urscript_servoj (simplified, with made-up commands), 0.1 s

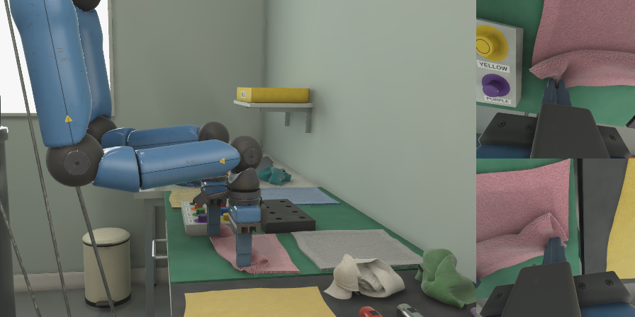R joints -11 0 95 0 -95 11, 434 -145 821, 1 0 -100, 0 -100 0, 0. L joints -31 1 97 0 -98 31, 394 29 835, 0 0 -100, 1 -100 0, 4. Torso joints 748. Base. Camera 246 -1070 1181, 18 97 -15, 98 -18 1
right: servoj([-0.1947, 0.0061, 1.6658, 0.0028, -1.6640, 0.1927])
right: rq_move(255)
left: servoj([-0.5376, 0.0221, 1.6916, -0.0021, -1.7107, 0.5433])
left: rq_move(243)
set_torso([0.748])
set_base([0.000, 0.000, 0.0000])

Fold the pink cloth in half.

right: servoj([-0.1959, -0.0189, 1.6872, 0.0027, -1.6682, 0.1935])
right: rq_move(254)
left: servoj([-0.5406, 0.0146, 1.6938, -0.0010, -1.7050, 0.5461])
left: rq_move(255)
set_base([0.000, 0.000, 0.0002])
